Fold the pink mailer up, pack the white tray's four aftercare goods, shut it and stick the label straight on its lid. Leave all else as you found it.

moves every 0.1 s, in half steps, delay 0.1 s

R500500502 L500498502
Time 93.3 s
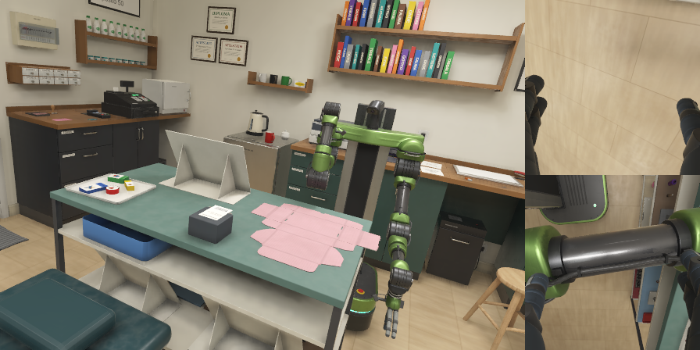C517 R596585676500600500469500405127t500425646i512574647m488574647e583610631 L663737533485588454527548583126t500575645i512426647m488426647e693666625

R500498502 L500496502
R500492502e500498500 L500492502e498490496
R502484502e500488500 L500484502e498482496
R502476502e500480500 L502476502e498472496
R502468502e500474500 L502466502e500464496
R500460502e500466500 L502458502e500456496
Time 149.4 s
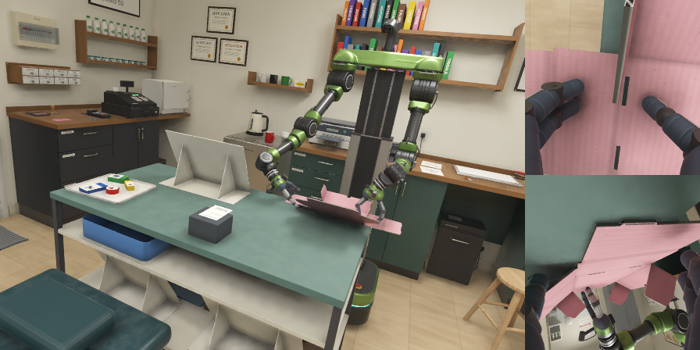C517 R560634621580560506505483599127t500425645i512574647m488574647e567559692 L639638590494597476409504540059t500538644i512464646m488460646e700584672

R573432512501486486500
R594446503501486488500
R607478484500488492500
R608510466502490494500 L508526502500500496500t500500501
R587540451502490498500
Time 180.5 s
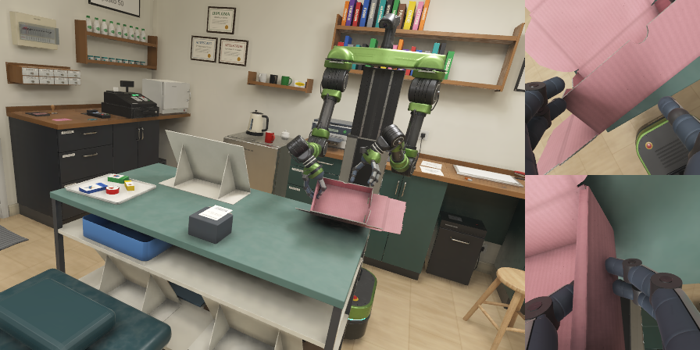C517 R574620597519598507415513552005t500482645i512501646m488506641e584580678 L624595594468586460450521584093t500555646i512446647m488446647e696588661

R509514523455504520500i500477486 L533484492531468514500
R509518521453504519500 L525488489529466514500
R511518519453504519500 L515494489527464514500
R511520521453504519500 L505500488525462511500
R509522519453504519500 L497506488523460511500
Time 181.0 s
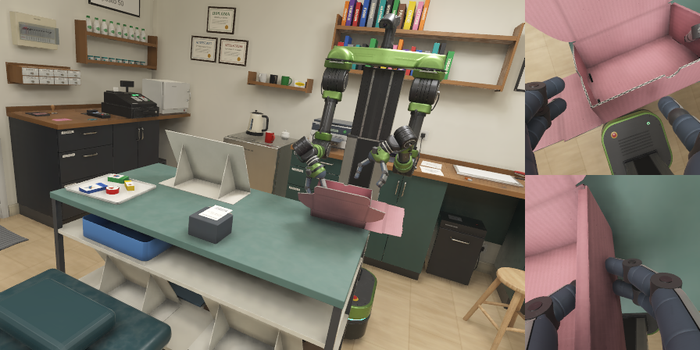C517 R576623600505597474415518549005t500482645i512501646m488506642e593587698 L629593592468590471430497571093t500555646i512446647m488446647e696588660

R507528516453504519500 L491510487522460509500
R507532512453502519500t500516494i500481489m500495498 L485514489522458509500
R507534510453502519500t500514494i500482489m500496498 L481516489520458509500
R508536508453502521500 L479520489520458509500
R506542508455504520500t500514495 L477522489520458509500
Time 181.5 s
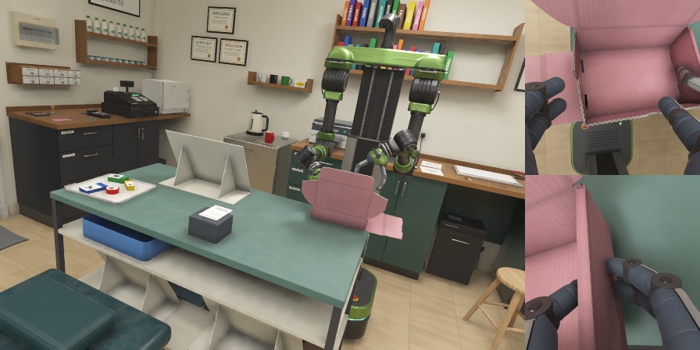C517 R577629602492583445413521544005t500482645i512501646m488507642e602588717 L627596589469592477413483546093t500555646i512446647m488446647e697588660

R504540508463504516500t500516494i500481488m500494497 L462526492518460509500
R502526506477504511500t500518493i500479487m500492496 L440536497516464509500
Rt500517493 L420546504512468509500
R500504502496500502500t500513496i500483490m500495498 L405552509510472509500
L401556513508474508500
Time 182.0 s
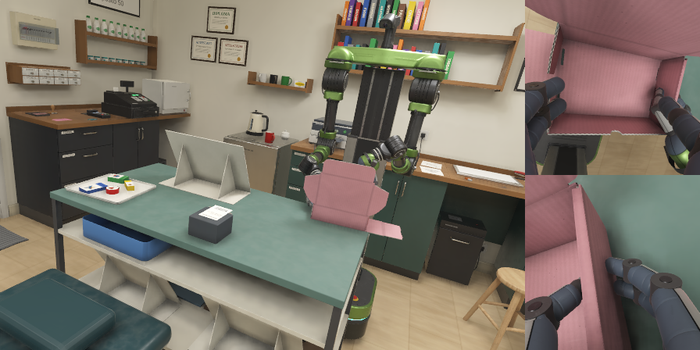C517 R577634602484569430412522541005t500482644i512501646m488507642e606587726 L616603588470593480406474520093t500555646i512446647m488446647e696588661

Rt500514495i500482489 L399556514508476508500
Rt500517493i500480488m500492496 L401556515508478508500
Rt500519492i500478487m500491496 L399554514508478508500
Rt500520491i500478486m500490495 L413546513506480508500
L443530511
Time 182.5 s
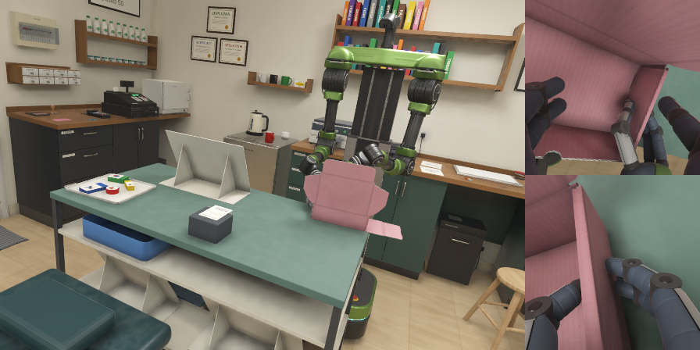C517 R577634602484569429411522541005t500482644i512501646m488507642e606587726 L595615590469593481405468502093t500555646i512446647m488446647e692587658

L474512507502494504500
hold
hold
hold
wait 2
L502500502
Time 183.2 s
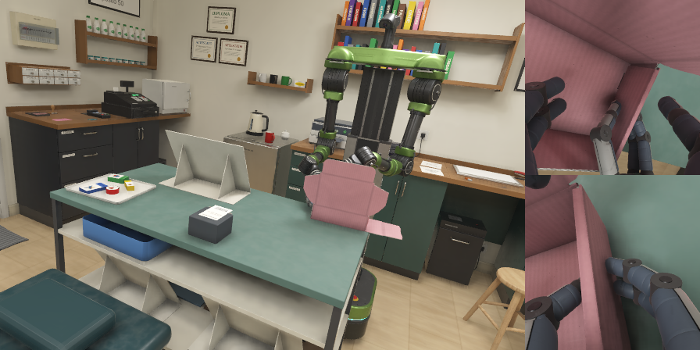C517 R577634602484569429411522541005t500482644i512501646m488507642e606587726 L590617591467593481406466497093t500555646i512446647m488446647e690587657

L504498502
hold
L502498502
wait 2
L497520512500488500500
L497540520500478500500
L497550520500478500500
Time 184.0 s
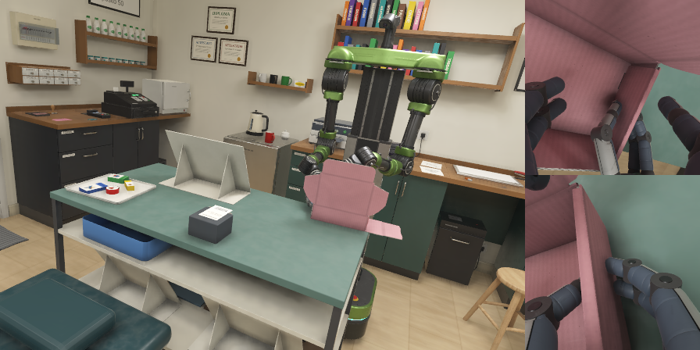C517 R577634602484569429411522541004t500482644i512501646m488507642e606587726 L590618592468593480406466496093t500555646i512446647m488446647e690587658

L497546514500484500500
L500540506
L500538504500494500500
L502528502
R502500500 Lt500498500
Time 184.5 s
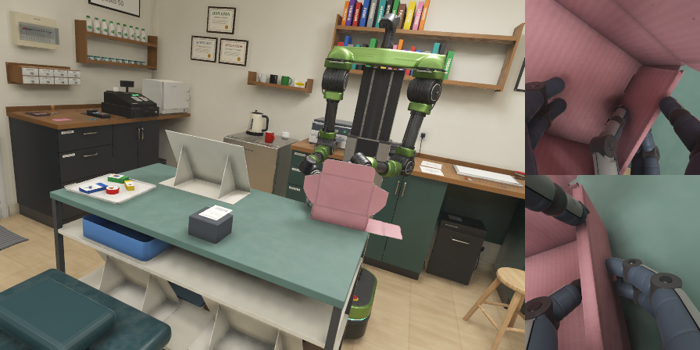C517 R577634602484569429411522541005t500483644i512501646m488507642e606587726 L589626594469592477407466486094t500557645i512446647m488446647e692587660

Lt500496501
Rt500519492i500477485 L502518500t500494501
Lt500493502
hold
Rt500510497i500488494m500495498 Lt500492502
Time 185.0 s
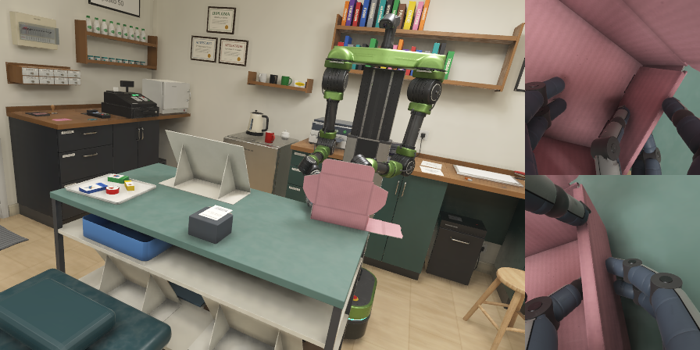C517 R577634602484569429412522541004t500483644i512501646m488507642e606587726 L589627594467591476408463485096t500559644i512446647m488446647e693588661

Rt500501500i500499500m500499500 Lt500491502
Rt500499500i500501500m500501500 Lt500491502
Rt500497500i500502500m500502500 Lt500490502
Rt500497499i500503499m500503499
Rt500494500i500510499m500508501 Lt500490502
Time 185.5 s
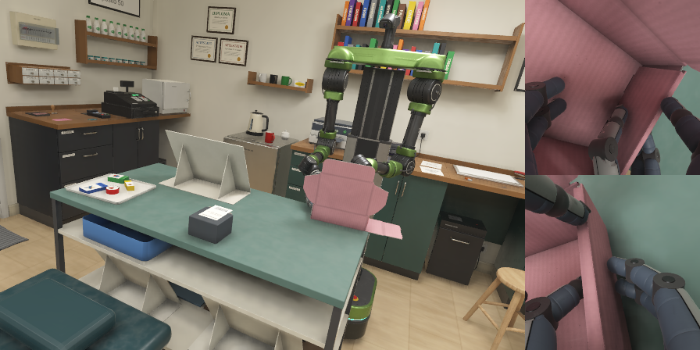C517 R577634602484569429411522541010t500480645i512504646m488509643e606587726 L589627594467591475408463485095t500558645i512446647m488446647e693588661

Ri500517500m500511503 Lt500490502
Rt500498501m500508504 Lt500489502
Rt500502501
Rm500502501 Lt500489502
Lt500489502
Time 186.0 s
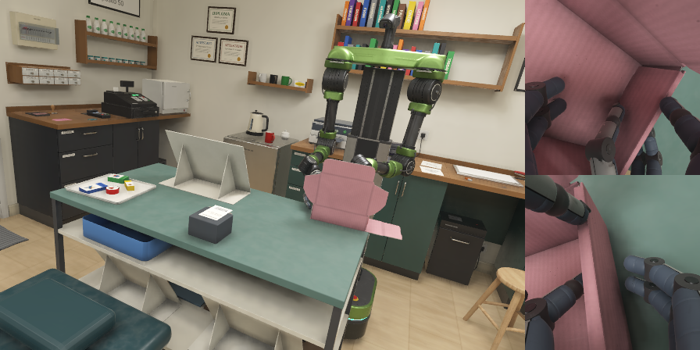C517 R578634602484569429411522541027t500476645i512520646m488520646e606587726 L589627594467591475408463485094t500557645i512446647m488446647e693588661

Rm500501500
Lt500488502
hold
hold
Lt500488501
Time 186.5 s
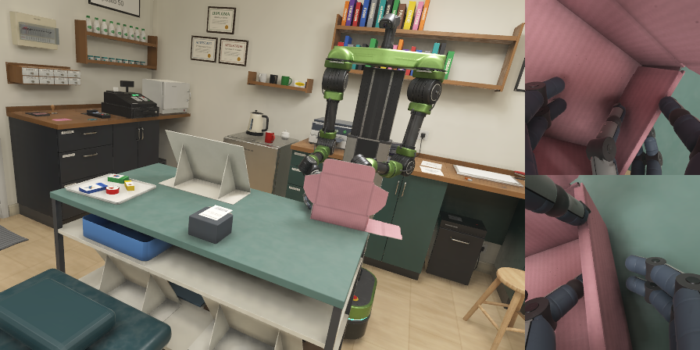C517 R577634602484569429411522541027t500478646i512521646m488521646e606587726 L589626594467591475408463485093t500556646i512446647m488446647e693588661

hold
R498500498 Lt500488501
hold
hold
hold
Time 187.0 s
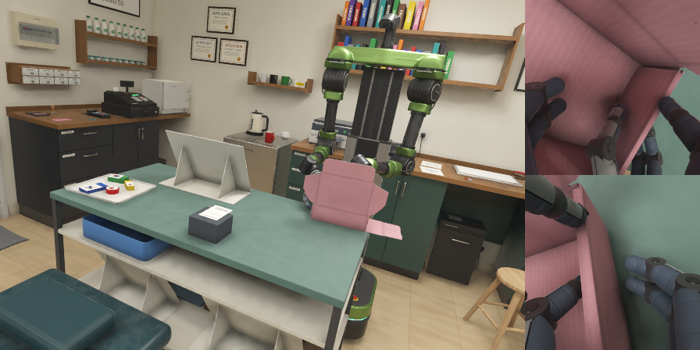C517 R577634602484569429412522541027t500478646i512521646m488521646e606587726 L589626594467591475408463485092t500555645i512446647m488446647e693588661

L504506502
L504490502503502490500
L504476502t500489502
L504466502
L504470502500502496500t500494501
Lt500504499
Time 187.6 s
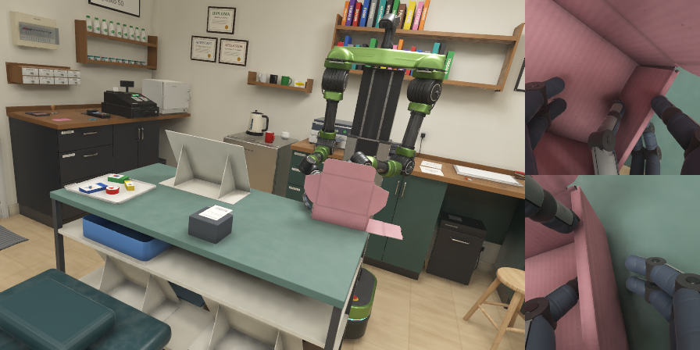C517 R577635602484569429412522541027t500477646i512521646m488521646e606587726 L589624594470592477407466485083t500546647i512446647m488446647e692588660

R502498502 L502492502t500509499
Lt500509499
Lt500506499
hold
R504500500t500505500i500496500m500496500 L512490499t500493500i500509500m500508500
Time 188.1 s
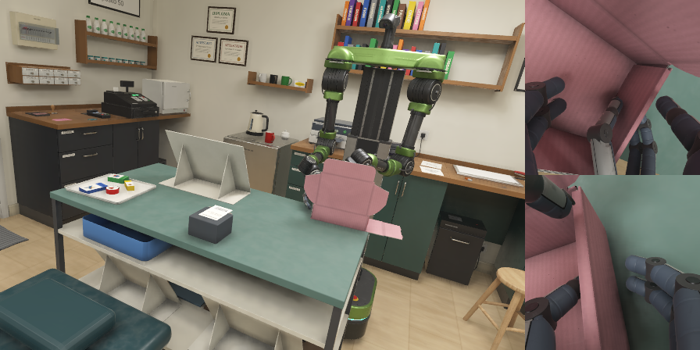C517 R577634602484569429412522541027t500477646i512521646m488521646e606587726 L590621594470593477407467486091t500554646i512446647m488446647e692588660

R506498500 L530474498t500489500i500512500m500512500
R508498500t500505500i500496500m500496500 L538454494t500489500i500512500m500512500
R508498500t500499500i500496500m500496500 L535440490t500495500i500505500m500505500
R508500498t500498500i500496500m500496500 L521442489500500502500t500493500i500506500m500505500
R508500498i500496500m500496500 Lt500497500i500503500m500503500
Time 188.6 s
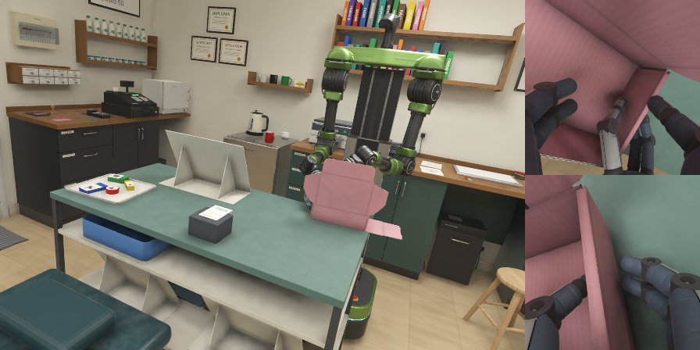C517 R578634602484569429411522541018t500482646i512517646m488516646e606587726 L594616593470593477407466486069t500544646i512458647m488458647e694588661

R508500498i500496500m500496500 L504482496t500496500i500504500m500504500
Ri500496500m500501500 Lt500486498i500511499m500512499
Ri500495500 Lt500495499i500503500m500503500
R502498502i500495500 Lt500502500i500499500m500499500
Ri500495500
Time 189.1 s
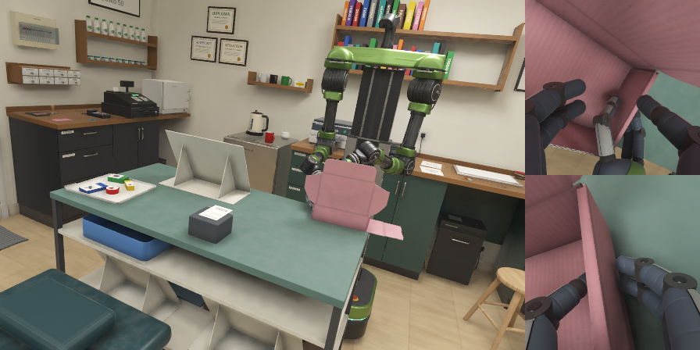C517 R579634601484569430412522541016t500480646i512510646m488514646e606587726 L595611592470592477407466486049t500532645i512466646m488466646e693588660

Ri500495500
Rt500507497i500496498m500495498 Lt500502500
Rt500516494i500491495m500488496
Rt500524489i500485491m500482492
R502498502t500522489i500482490m500483492
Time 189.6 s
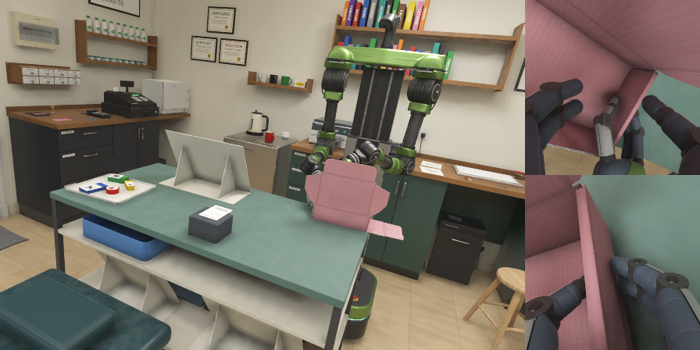C517 R579634601484569429412522541007t500484644i512505646m488511645e606587726 L595611592470592477407466486059t500539645i512463646m488463647e693588660

hold
hold
R502498502 L536484498498508494500
R502498502500500500500 L570470494497516490500
L601458492495522486500
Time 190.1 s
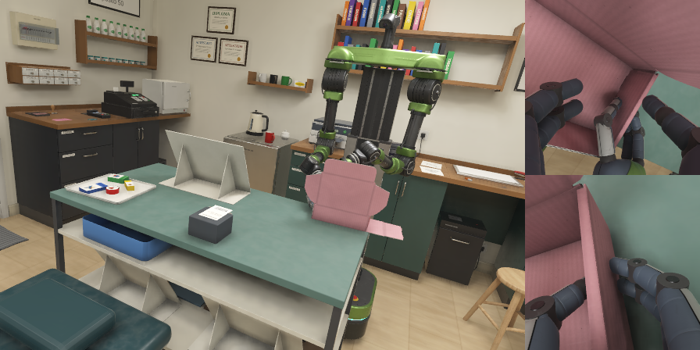C517 R579634601484569430411522541005t500486643i512505645m488510645e606587727 L596611592470593477407466487059t500539645i512463646m488463647e694588660

L613456490493526486500
L617454490493528486500
L617456490493528486500
R500498502 L617456490495526486500
R500494502502500498500 L615458492495526486500
